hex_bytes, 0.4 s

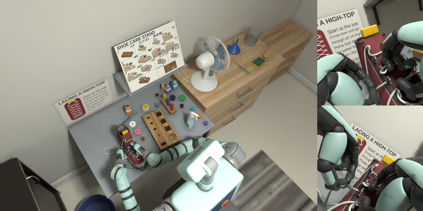R -129 1396 598, -57 76 32, -46 -62 64, 6, tips 15 26 90, 15 53 91, 5 36 62. L -160 1403 580, 32 80 50, 49 32 -81, 0, tips 15 -31 91, 16 -44 92, 6 -37 55. Base. Camera 1505, 2 83 55, 100 -3 0

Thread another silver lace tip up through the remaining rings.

800800800800800800E9980080080080080080080080080082C7FD8068A07DB7E1FF3800800800800800800800800800800800800
